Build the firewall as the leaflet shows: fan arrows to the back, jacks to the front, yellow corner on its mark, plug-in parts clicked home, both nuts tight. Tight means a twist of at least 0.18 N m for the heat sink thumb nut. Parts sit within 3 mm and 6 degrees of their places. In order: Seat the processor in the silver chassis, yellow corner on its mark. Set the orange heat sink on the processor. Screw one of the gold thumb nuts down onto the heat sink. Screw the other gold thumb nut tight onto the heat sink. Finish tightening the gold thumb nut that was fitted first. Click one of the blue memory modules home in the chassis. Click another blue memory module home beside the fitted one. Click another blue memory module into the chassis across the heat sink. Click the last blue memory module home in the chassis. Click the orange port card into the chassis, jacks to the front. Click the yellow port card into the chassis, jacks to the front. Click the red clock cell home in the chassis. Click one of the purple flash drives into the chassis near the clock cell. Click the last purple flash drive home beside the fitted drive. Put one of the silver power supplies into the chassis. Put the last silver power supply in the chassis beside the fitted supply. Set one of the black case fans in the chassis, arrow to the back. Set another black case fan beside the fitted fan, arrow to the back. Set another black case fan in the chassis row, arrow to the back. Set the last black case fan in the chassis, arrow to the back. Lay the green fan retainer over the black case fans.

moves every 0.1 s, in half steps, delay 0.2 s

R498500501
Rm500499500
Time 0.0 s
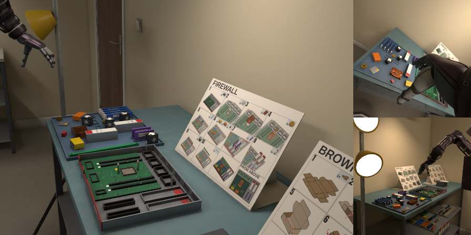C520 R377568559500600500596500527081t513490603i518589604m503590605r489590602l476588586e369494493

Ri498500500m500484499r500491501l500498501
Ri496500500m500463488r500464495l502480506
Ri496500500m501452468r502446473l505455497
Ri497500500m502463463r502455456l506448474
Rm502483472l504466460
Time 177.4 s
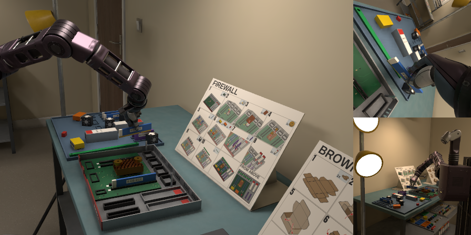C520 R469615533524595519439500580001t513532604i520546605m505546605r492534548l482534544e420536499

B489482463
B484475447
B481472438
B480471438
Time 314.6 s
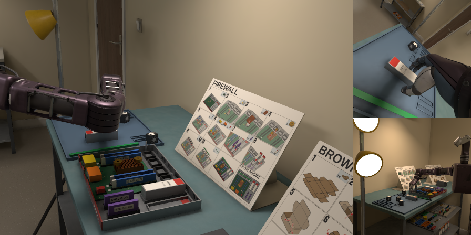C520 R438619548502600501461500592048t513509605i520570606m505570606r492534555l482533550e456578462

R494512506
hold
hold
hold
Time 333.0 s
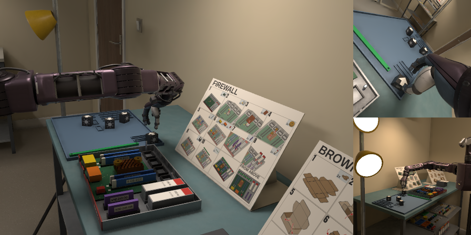C520 R483618549500600500435500576040t513513605i520566606m505566605r492533556l482533550e468560477

hold
R494504502
R493512504
R495520504e501522502
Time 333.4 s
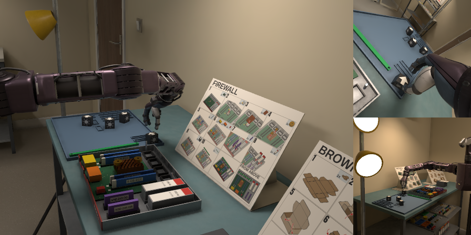C520 R483619549500600500435500576040t513513605i520566606m505566605r492533556l482533550e468560477

R496524501
hold
R498506499
hold
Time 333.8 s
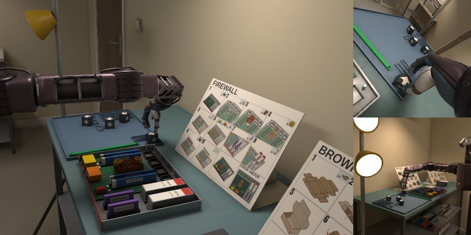C520 R483622549500600500435500576040t513513605i520566606m505566605r492533556l482533550e468564478

hold
hold
R498506501
R498512501
R498516501
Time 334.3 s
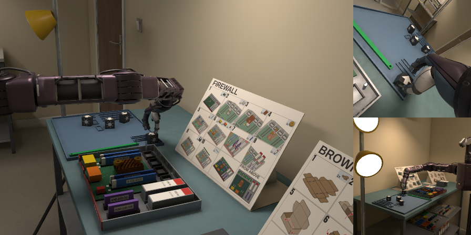C520 R483623549500600500435500576040t513513605i520566606m505566605r492533556l482533550e468564478

R498516501502500499500
R498514499
R498508499
R498504499
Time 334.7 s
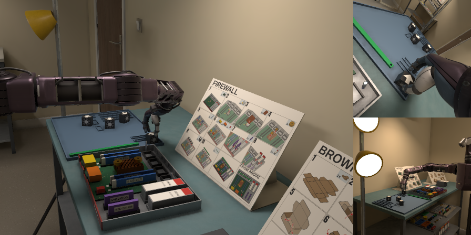C520 R483627550500600500435500576040t513513605i520566606m505566605r492533556l482533550e467566479

hold
hold
Rt500505500i500494500m500495500
hold
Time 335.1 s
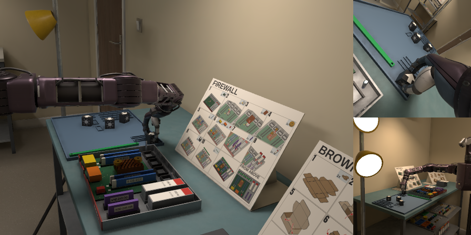C520 R483628550500600500435500576040t513513605i520566606m505566605r492533556l482533550e467567479

Rt500505500i500493500m500495500
Rt500505500i500493500m500494500
Rt500504500i500493500m500495500
Rt500505500i500493500m500494500
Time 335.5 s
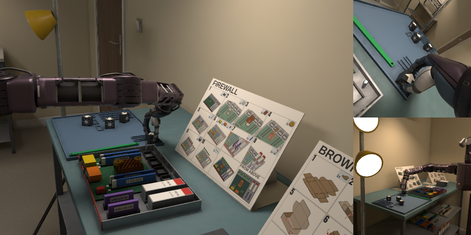C520 R483628550500600500435500576030t513518605i520560606m505561605r492533556l482533550e467567479

Rt500502499i499497499m500499499
Rt501509498i499495498m500497498r500500499
Rt501516496i499492497m499495497r500500497l500500498
Rt502519495i499491497m499493497
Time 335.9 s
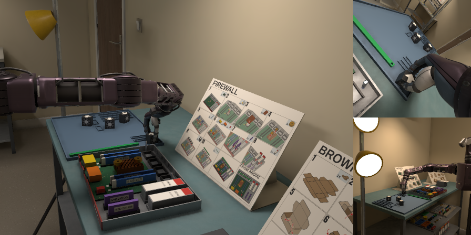C520 R483628550500600500435500576025t512518605i521555606m506557606r492533556l482533550e467567479

hold
Ri498490497m500493498r500500498l501500498
Rr500500498
Rr500500498l500500498
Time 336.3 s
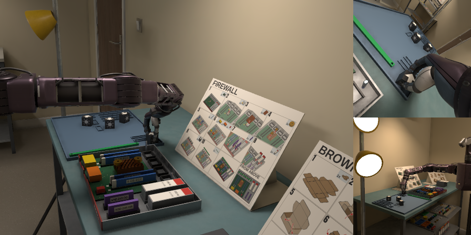C520 R483628550500600500435500576023t512520604i520555606m505556605r492533553l482533548e467567479

hold
Rr500500498l500500498
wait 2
R497498497r500501498l500501498
hold
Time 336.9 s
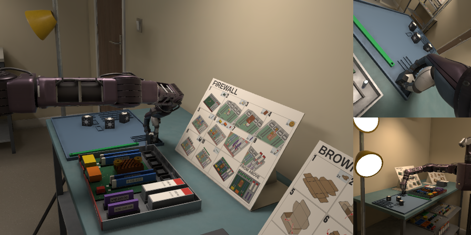C520 R483628550500600500435500576023t512520604i520555606m505556605r492533550l482533545e467567479

hold
hold
R498472499r499501499l500501500
R498446499500502500500
